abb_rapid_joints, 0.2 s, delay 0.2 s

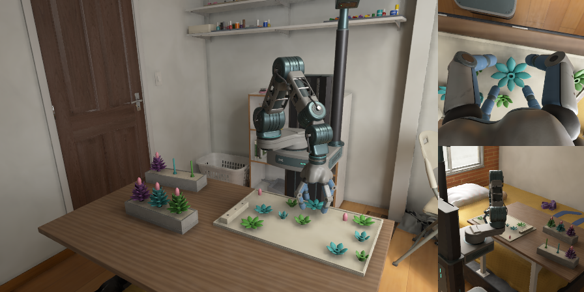R joints 21 -76 27 116 0 37 1, 417 227 47, 0 0 -100, 59 81 0, 83, tips 0 -51 157, 51 0 157, 0 51 158, -51 0 157. Torso joints 585. Base. Camera 1450 539 601, -78 -55 -30, -57 82 -4
MoveAbsJ [21.0,-75.6,26.5,116.4,-0.1,37.2,1.0], vmax, fine, tool0;
g_MoveTo 82.5;
Set_thumb [0.0,-50.7,157.2];
Set_index [50.9,0.0,157.5];
Set_middle [0.0,50.8,157.8];
Set_ring [-50.7,0.0,157.4];
Set_torso [584.8];
Set_base [0.0,0.0,0.0];

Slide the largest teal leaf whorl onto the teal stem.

MoveAbsJ [28.7,-76.0,15.5,123.5,0.0,41.0,-6.3], vmax, fine, tool0;
g_MoveTo 67.8;
Set_thumb [0.0,-47.9,156.7];
Set_index [46.5,0.0,156.8];
Set_middle [0.0,45.6,156.9];
Set_ring [-46.3,0.0,156.6];
